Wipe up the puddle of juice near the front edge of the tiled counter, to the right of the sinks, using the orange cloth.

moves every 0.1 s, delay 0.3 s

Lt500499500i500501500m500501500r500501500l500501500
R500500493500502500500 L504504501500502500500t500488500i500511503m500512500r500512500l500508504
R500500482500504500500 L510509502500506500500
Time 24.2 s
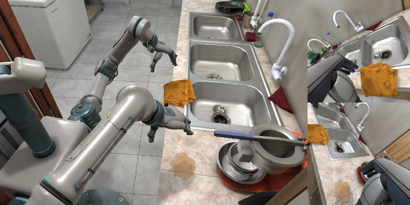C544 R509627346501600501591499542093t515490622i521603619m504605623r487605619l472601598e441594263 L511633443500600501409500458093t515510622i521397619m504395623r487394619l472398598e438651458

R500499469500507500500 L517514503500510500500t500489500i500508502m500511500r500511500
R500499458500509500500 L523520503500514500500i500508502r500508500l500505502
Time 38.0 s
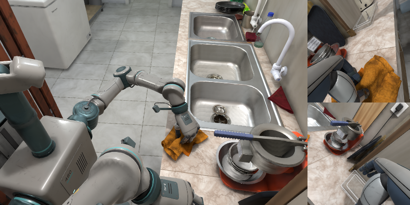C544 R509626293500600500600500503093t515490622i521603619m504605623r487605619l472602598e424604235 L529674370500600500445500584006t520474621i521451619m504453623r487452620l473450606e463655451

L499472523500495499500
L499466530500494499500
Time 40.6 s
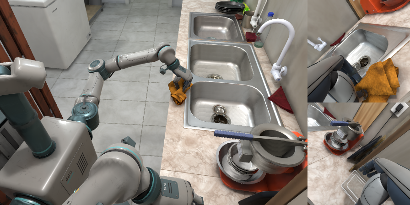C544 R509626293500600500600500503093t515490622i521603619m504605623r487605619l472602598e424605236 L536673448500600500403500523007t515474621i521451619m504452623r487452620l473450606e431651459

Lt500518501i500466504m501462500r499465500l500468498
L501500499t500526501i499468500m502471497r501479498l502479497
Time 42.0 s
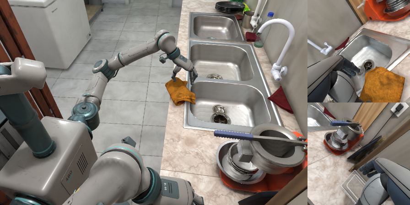C544 R509626293500600500600500503093t515490622i521603619m504605623r487605619l472602598e424605236 L536658448500600500403500523072t515496622i521410623m504409623r488409620l472409604e437650458

L493484504
L496492502
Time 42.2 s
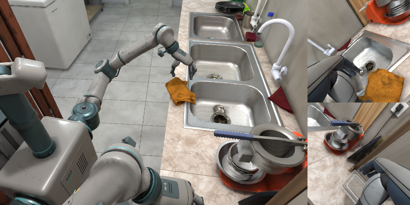C544 R509626293500600500600500503093t515490622i521603619m504605623r487605619l472602598e424605236 L534651449500600500403500523070t515495622i521410623m504409623r488409620l472409604e439650458

L499498501
hold
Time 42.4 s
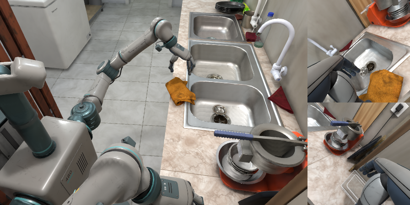C544 R509626293500600500600500503093t515490622i521603619m504605623r487605619l472602598e424604235 L531644451501600499403501523070t515495622i521410623m504409623r488409620l472409604e442651458

hold
hold
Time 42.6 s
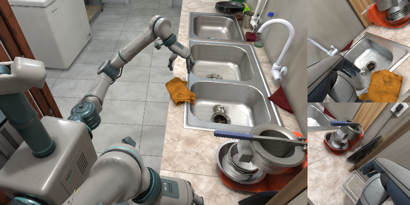C544 R509626293500600500600500503093t515490622i521603619m504605623r487605619l472602598e424604235 L530643451500600500403500523070t515495622i521410623m504409623r488409620l472409604e442651458

hold
hold
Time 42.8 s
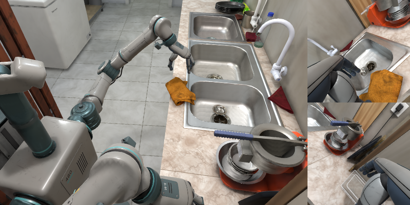C544 R509626293500600500600500503093t515490622i521603619m504605623r487605619l472602598e424604235 L530643451500600500403500523070t515495622i521410623m504409623r488409620l472409604e443651458

hold
hold
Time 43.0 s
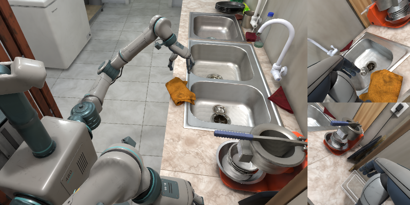C544 R509626293500600500600500503093t515490622i521603619m504605623r487605619l472602598e424604235 L530643451500600500403500523070t515495622i521410623m504409623r488409620l472409604e443651458

hold
hold
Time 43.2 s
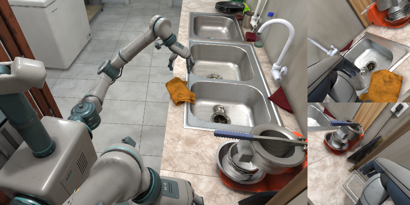C544 R509626293500600500600500503093t515490622i521603619m504605623r487605619l472602598e424604235 L530643451500600500403500523070t515495622i521410623m504409623r488409620l472409604e443651458

hold
hold
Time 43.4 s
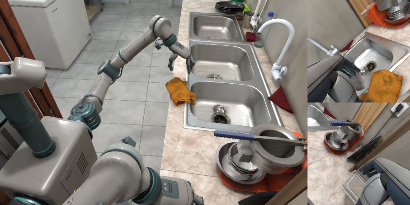C544 R509626293500600500600500503093t515490622i521603619m504605623r487605619l472602598e424604235 L530643451500600500403500523070t515495622i521410623m504409623r488409620l472409604e443651458

hold
hold
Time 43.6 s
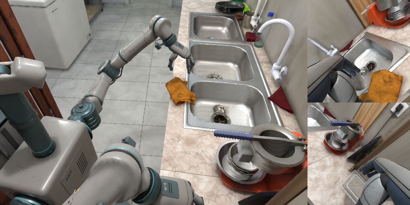C544 R509626293500600500600500503093t515490622i521603619m504605623r487605619l472602598e424604235 L530643451500600500403500523070t515495622i521410623m504409623r488409620l472409604e443651458

hold
hold
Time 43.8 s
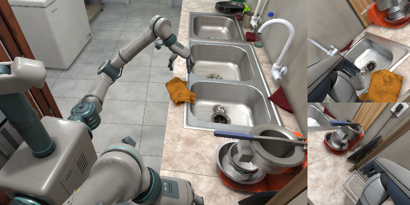C544 R509626293500600500600500503093t515490622i521603619m504605623r487605619l472602598e424604235 L530643451500600500403500523070t515495622i521410623m504409623r488409620l472409604e443651458

hold
hold
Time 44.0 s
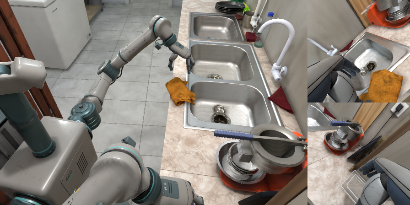C544 R509626293500600500600500503093t515490622i521603619m504605623r487605619l472602598e424604235 L530643451500600500403500523070t515495622i521410623m504409623r488409620l472409604e443651458

hold
hold
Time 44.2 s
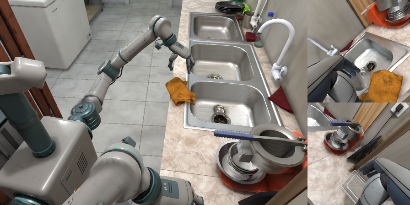C544 R509626293500600500600500503093t515490622i521603619m504605623r487605619l472602598e424604235 L530643451500600500403500523070t515495622i521410623m504409623r488409620l472409604e443651458

hold
hold
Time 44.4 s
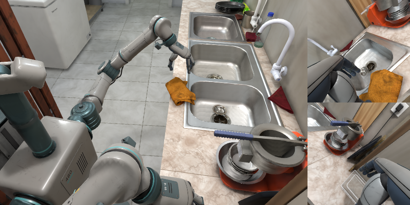C544 R509626293500600500600500503093t515490622i521603619m504605623r487605619l472602598e424604235 L530643451500600500403500523070t515495622i521410623m504409623r488409620l472409604e443651458

hold
hold
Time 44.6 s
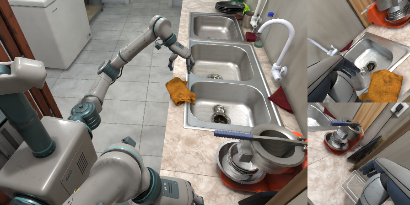C544 R509626293500600500600500503093t515490622i521603619m504605623r487605619l472602598e424604235 L530643451500600500403500523070t515495622i521410623m504409623r488409620l472409604e443651458

done
